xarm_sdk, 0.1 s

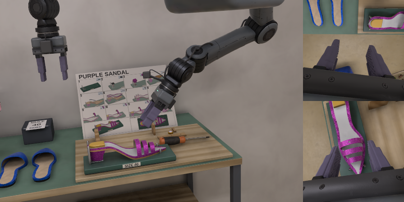R 359 -65 148, 40 48 -78, 77 -64 -1, 56. L 509 175 335, 1 -1 -100, -71 -71 0, 56. Base. Camera -415 716 504, 67 -70 -25, -74 -67 -7
right.set_servo_cartesian([359.1, -64.5, 148.4, -179.4, -38.8, 49.7])
right.set_gripper_position(509)
left.set_servo_cartesian([509.3, 175.2, 334.7, -179.9, -0.5, -45.1])
left.set_gripper_position(506)
base.move(0.0, 0.0, 0.0)

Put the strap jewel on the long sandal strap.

right.set_servo_cartesian([368.0, -95.8, 135.7, -178.8, -36.2, 35.3])
left.set_servo_cartesian([509.1, 175.1, 334.5, -179.9, -0.5, -45.2])
